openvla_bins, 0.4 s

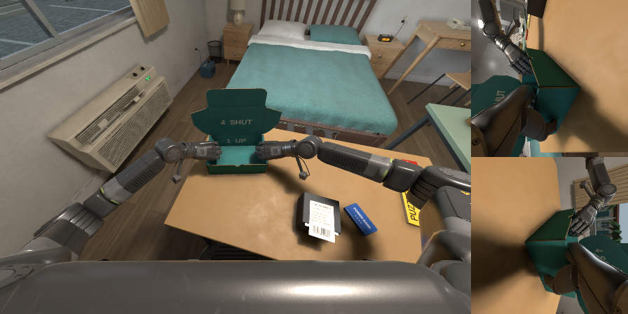R 130 -12 718, -11 -4 99, -99 13 -10, 5, tips 12 40 123, 21 61 125, 4 59 124, -12 59 121, -27 58 109. L -112 -13 710, 2 -6 100, -100 -5 2, 20, tips 16 -34 123, 21 -71 125, 4 -67 125, -12 -65 121, -27 -68 109. Base. Head 0 54. Camera 1410, 0 -57 -82

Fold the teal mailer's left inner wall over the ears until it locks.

128 128 128 128 128 128 1 128 128 128 128 128 128 128 128 128 128 128 128 128 128 128 133 127 127 129 108 137 66 127 136 131 128 125 129 128 126 128 128 127 128 128 128 128 128 128 128 128 128
